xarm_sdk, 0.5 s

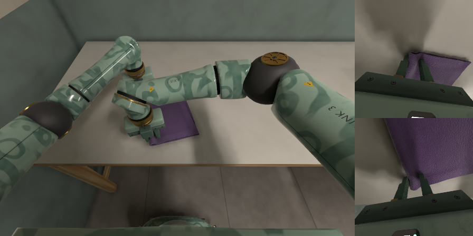R 417 88 816, 2 -9 -100, 25 -96 10, 29. L 615 138 817, 2 -8 -100, 27 -96 9, 28. Base. Head 0 55. Camera 169 0 1286, 57 0 -82, 0 -100 0
right.set_servo_cartesian([417.2, 88.3, 816.3, 174.5, 0.1, 14.5])
right.set_gripper_position(226)
left.set_servo_cartesian([614.9, 138.1, 816.6, 175.0, 0.0, 15.6])
left.set_gripper_position(218)
base.move(0.0, 0.0, 0.0)
head.move(0.1, 55.1)

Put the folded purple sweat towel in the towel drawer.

right.set_servo_cartesian([416.9, 88.3, 813.0, 174.9, 0.4, 14.4])
right.set_gripper_position(202)
left.set_servo_cartesian([615.2, 139.9, 813.5, 175.3, 0.1, 15.5])
left.set_gripper_position(166)
